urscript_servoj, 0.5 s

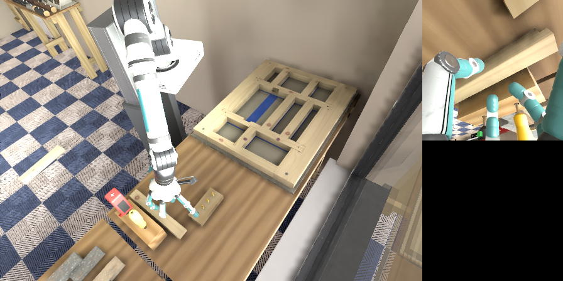R joints 60 45 96 -24 33 66, 308 -542 84, -13 -22 -97, -27 -93 25, 48, tips 0 -32 146, 112 -36 129, 19 26 147, -19 26 147, -113 -36 129. Torso joints 732. Base. Camera 689 -799 900, -32 55 -77, 92 37 -11
servoj([1.0493, 0.7894, 1.6784, -0.4103, 0.5811, 1.1441])
rq_move(177)
set_thumb([0.000, -0.032, 0.146])
set_index([0.112, -0.036, 0.129])
set_middle([0.019, 0.026, 0.147])
set_ring([-0.019, 0.026, 0.147])
set_little([-0.113, -0.036, 0.129])
set_torso([0.732])
set_base([0.000, 0.000, 0.0000])

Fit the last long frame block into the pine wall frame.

servoj([1.0060, 1.0960, 1.1112, -0.2056, 1.0898, 0.9615])
set_middle([0.018, 0.026, 0.147])
set_base([0.000, 0.000, -0.0001])
